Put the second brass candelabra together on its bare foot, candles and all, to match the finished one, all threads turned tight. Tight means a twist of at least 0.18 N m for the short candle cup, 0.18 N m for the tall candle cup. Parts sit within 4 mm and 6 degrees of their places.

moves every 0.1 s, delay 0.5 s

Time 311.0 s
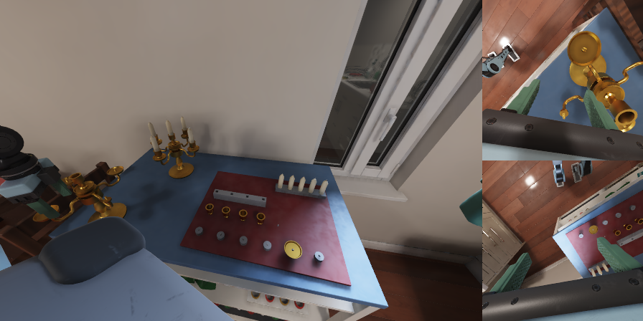C536 R562531263501600501413500550110e616513223 L369597326501600504462497592074e358533247 E530536

L551505501499502500500e504508535
L552504502500502500500e506511539
L552505502500502500500e508513542
L552506501
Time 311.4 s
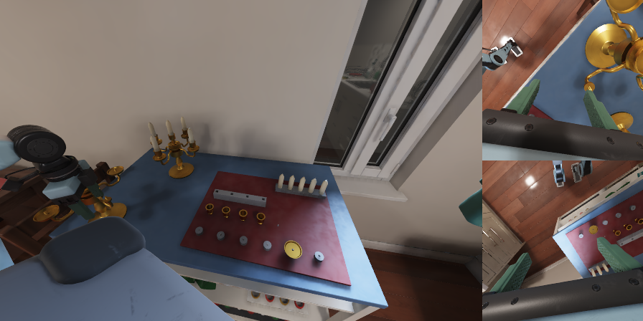C536 R563531263501600501413500550110e616513223 L393599327501600504464497593074e358534255 E530536

L551506501500502500500
L551507500
L551509499500502499500
L551510497499502499500
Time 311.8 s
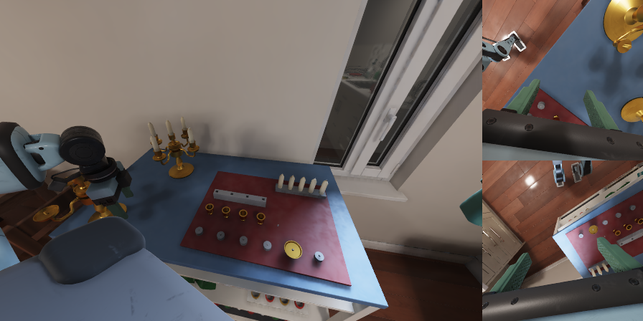C536 R563530263501600501413500550110e616513223 L416601328501600503467497594074e359537270 E530536

L550511496499502500500
L550513495500502500500
L550514494500502500500e542521538
L550514494
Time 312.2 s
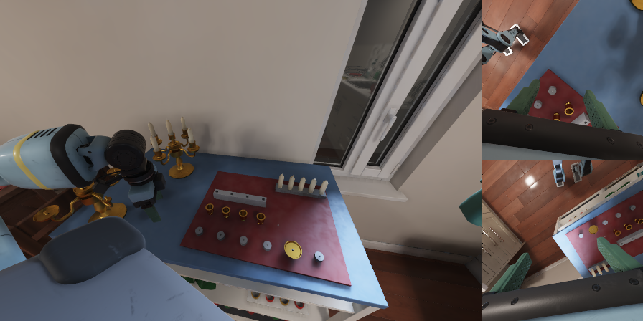C536 R563531263501600501413500550110e616513223 L438604328501600503469498595074e367545291 E530536

L550514494500502500500
L549516493500502500500
L549516493500502499500
L549515493
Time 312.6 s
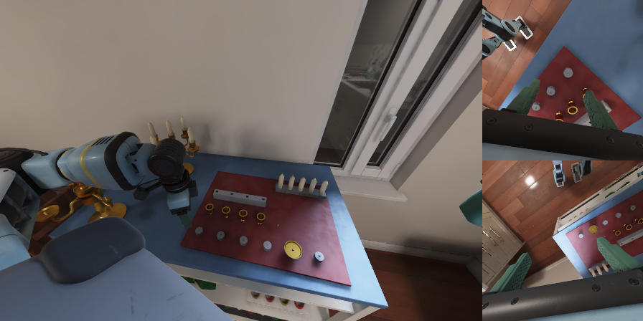C536 R562531263501600501413500550110e616512223 L461610326501600501472499596074e382556310 E530536

L549515493500502500500
L550515493500502500500e552512509
L550515493500502500500
L550514493
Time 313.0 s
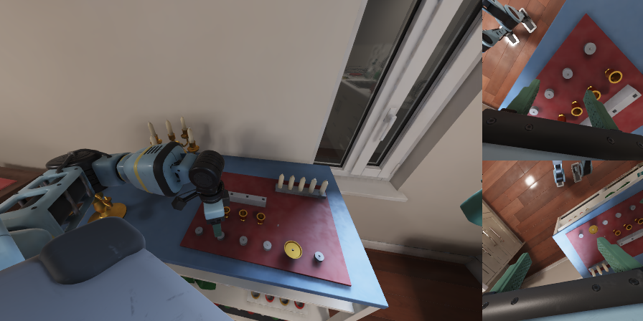C536 R562530263501600501413500550110e616512223 L483616323501600501475499597074e403565324 E530536

L549515493500502499500
L549515493500502499500
L549516493500502500500
L547516493
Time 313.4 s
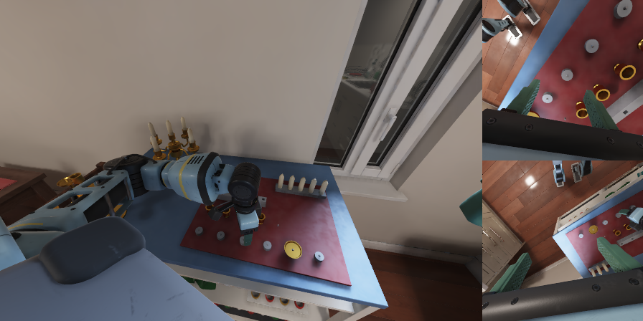C536 R563531263501600501413500550110e616513223 L505623320500600501477499597074e425572330 E530536

L542517495500502499500
L529517496e526504491
L516515498
L507508500
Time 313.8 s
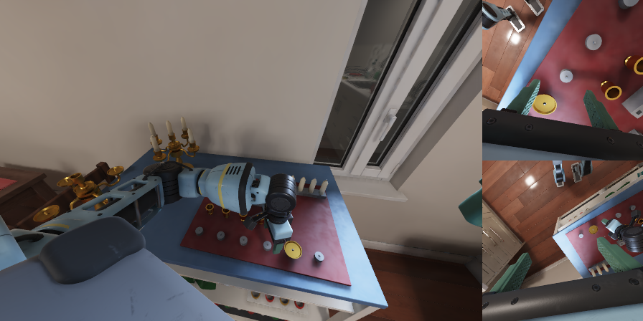C536 R563531263501600501413500550110e616513223 L526630317500600500480500598074e447577329 E530536

hold
hold
L499507501
L499513500500499500500
